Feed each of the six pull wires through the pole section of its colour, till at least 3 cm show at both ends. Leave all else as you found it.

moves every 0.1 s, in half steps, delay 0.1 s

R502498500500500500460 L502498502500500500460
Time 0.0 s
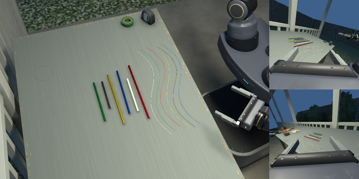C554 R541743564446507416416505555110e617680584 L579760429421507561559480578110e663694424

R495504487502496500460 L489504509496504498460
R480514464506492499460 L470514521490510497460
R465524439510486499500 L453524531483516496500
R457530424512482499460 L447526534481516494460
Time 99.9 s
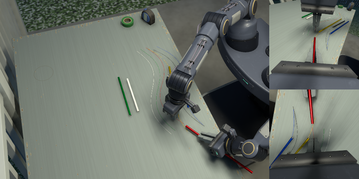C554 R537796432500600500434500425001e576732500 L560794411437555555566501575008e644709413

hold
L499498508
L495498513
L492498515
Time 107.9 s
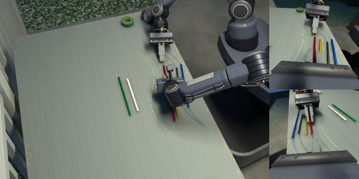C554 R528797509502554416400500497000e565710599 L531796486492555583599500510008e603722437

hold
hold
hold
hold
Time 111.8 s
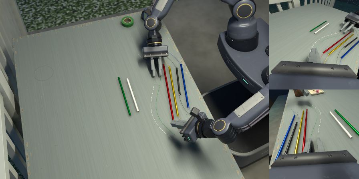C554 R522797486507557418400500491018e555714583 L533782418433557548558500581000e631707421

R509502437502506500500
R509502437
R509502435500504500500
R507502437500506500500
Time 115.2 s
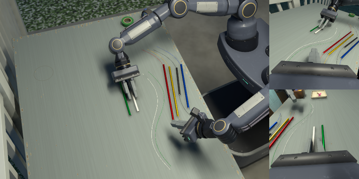C554 R495797457530557423407500464017e542745543 L533782417433557548558500581000e631707421

hold
R502500502500500500497
hold
R502500502500500500497
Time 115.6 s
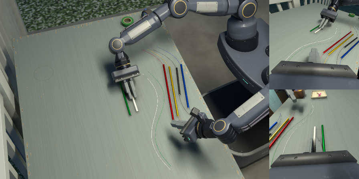C554 R495797457530557423407500464009e542745543 L533782417433557548558500581000e631707421

hold
hold
hold
R502496502 L500498504498500498500
R501476508 L494502523493502493500
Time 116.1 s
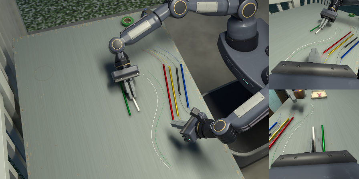C554 R495797457530557423407500464008e542745543 L533782417433557548558500581000e631707421

R498454518 L487506546487506487500
R495452545500496500500 L481508568480510480500
R496468571500490500500 L478512579475512477500
R494482593500486500500 L473512587473512473500
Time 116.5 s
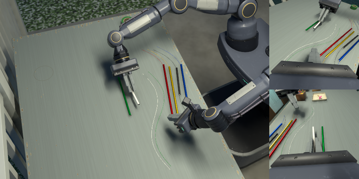C554 R494790463531557424407500462008e543741546 L530784427443569544563502578000e627705427

R495494601500486500500 L475512583473512473509
R495498605500486500500 L475510583473512475500
R498500607500484500500 L477512583473512475500
R497500605500484500500 L477510581473512475500
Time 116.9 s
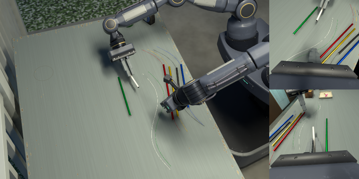C554 R492789484538557427412500453008e541739556 L524787445460585534570504572000e617702443

R495502605500484500500 L477510583473512473500
R497510597500488500500 L477510581473512475500
R499518583500490500500 L476508579473512475500
R501522560 L476508579473512475500
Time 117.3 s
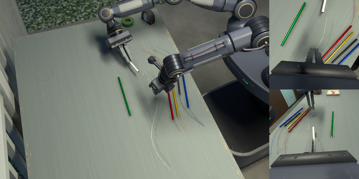C554 R491790505545557431416500445008e540743564 L519789462480596519577503564008e605706461

R500524540 L478510579473512475500
R502514520 L482514570478510478500
R503504506 L482518560484508484500
L485524548
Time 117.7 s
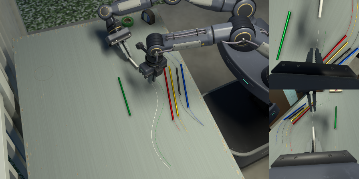C554 R490794513546557432417500444008e539746567 L514791476496600503581501558008e595719477

L490528535498502498500
L496518519
hold
R504498500
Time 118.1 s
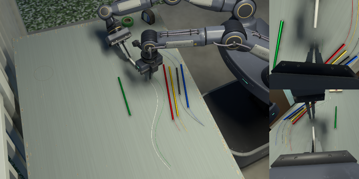C554 R490794513546557432417500444008e539746567 L512796484500600500583500556008e590729482

hold
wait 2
L504498498
R506496499 L504498496
hold
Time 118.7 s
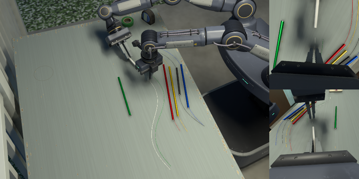C554 R490794513546557432417500444008e539746567 L512796484500600500583500556008e590728482

L504498498
hold
hold
L506506499
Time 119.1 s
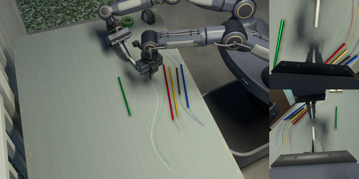C554 R491794513546557432417500444008e539745568 L512796483500600500583500556008e590728482

L508512499500498500500
L508514499
L504512498
L504508498
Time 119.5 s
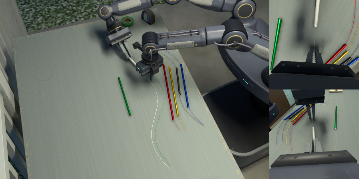C554 R491794513546557432417500444008e539745568 L512799483500600500582500557008e590728482

hold
hold
L504504500500500500497
hold
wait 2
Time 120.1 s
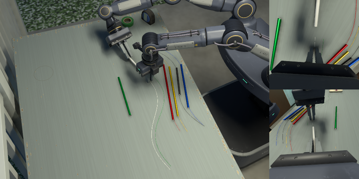C554 R491794513546557432417500444008e539745568 L512799483500600500582500557008e590728482

hold
hold
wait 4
R507500491 L502498498
R514504484 L502492498
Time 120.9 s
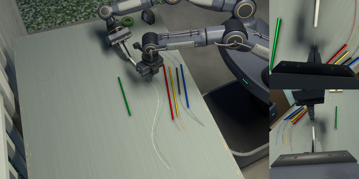C554 R491794513546557432417500444008e539746568 L512799483500600500582500557001e590728482

R516504480500498500500 L498486496
R516502484 L498484496
R511502489 L498490498
R506498495500500502500
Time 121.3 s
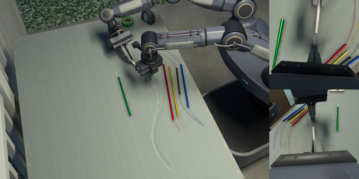C554 R493796509547557432418500443008e540744567 L512797483500600500582500557001e590729481

R502498500
hold
hold
hold
R503498494
